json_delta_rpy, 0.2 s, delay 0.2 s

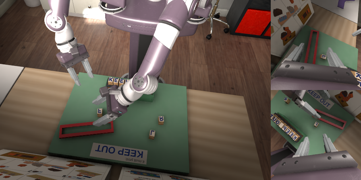R 451 -226 182, 28 34 -90, 77 -64 0, 48. L 566 -150 139, 18 -70 -69, -96 -27 2, 78. Base. Camera 899 -1 765, -59 -3 -81, -13 99 5

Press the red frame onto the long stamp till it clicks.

{"right": {"position": {"x": -0.8, "y": -2.6, "z": 0.3}, "rotation": {"roll": 0.0, "pitch": 0.2, "yaw": -0.4}}, "left": {"position": {"x": 5.6, "y": -14.9, "z": -23.7}, "rotation": {"roll": 0.1, "pitch": -0.4, "yaw": -0.3}}}
